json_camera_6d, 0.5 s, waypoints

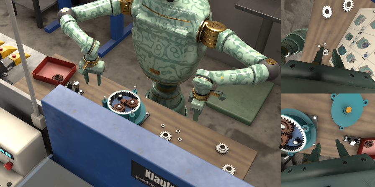R -227 -57 1780, -3 71 71, -98 -16 12, 48. L 241 93 1592, -2 70 71, -40 64 -65, 29. Base. Camera 1404, 3 -71 -71
{"right": {"position": [-0.227, -0.057, 1.780], "rotation": [-0.195, 0.689, -0.698, -0.980, -0.155, 0.120], "gripper": 0.048}, "left": {"position": [0.241, 0.093, 1.592], "rotation": [0.916, 0.299, -0.267, -0.401, 0.644, -0.652], "gripper": 0.029}, "base": [0.000, 0.000, 0.000]}

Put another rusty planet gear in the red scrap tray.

{"right": {"position": [-0.104, 0.017, 1.703], "rotation": [-0.538, 0.588, -0.604, -0.843, -0.394, 0.368], "gripper": 0.048}, "left": {"position": [0.241, 0.093, 1.592], "rotation": [0.916, 0.300, -0.266, -0.401, 0.644, -0.652], "gripper": 0.029}, "base": [0.000, 0.000, 0.000]}
